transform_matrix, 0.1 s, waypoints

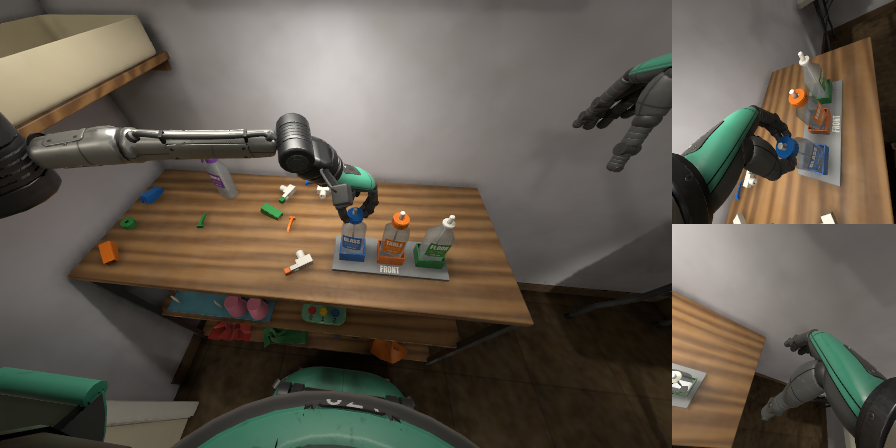R 477 -351 356, 0 0 -100, 98 -18 0, 96, tips 15 -12 123, 21 106 124, 4 106 125, -13 107 122, -28 104 102. L 450 6 175, 0 0 -100, -58 82 1, 28, tips 15 -25 124, 24 -68 125, 7 -69 125, -10 -43 56, -22 -42 51. Base. Camera 127 9 545, 62 8 -78, 11 -99 -1
right matrix: 0.175 0.985 0.001 0.477 0.985 -0.175 -0.004 -0.351 -0.003 0.002 -1.000 0.356; gripper: 0.096; thumb: 0.015 -0.012 0.123; index: 0.021 0.106 0.124; middle: 0.004 0.106 0.125; ring: -0.013 0.107 0.122; little: -0.028 0.104 0.102
left matrix: -0.815 -0.579 -0.003 0.450 -0.579 0.815 0.005 0.006 0.000 0.005 -1.000 0.175; gripper: 0.028; thumb: 0.015 -0.025 0.124; index: 0.024 -0.068 0.125; middle: 0.007 -0.069 0.125; ring: -0.010 -0.043 0.056; little: -0.022 -0.042 0.051
base: 0.000 0.000 0.000

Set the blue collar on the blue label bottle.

right matrix: 0.173 0.985 0.000 0.477 0.985 -0.173 0.000 -0.352 0.000 0.000 -1.000 0.355
left matrix: -0.998 -0.063 -0.003 0.451 -0.063 0.998 0.007 0.006 0.003 0.008 -1.000 0.175; gripper: 0.014; thumb: 0.016 -0.048 0.118; index: 0.022 -0.058 0.123; middle: 0.005 -0.058 0.122; little: -0.021 -0.041 0.052
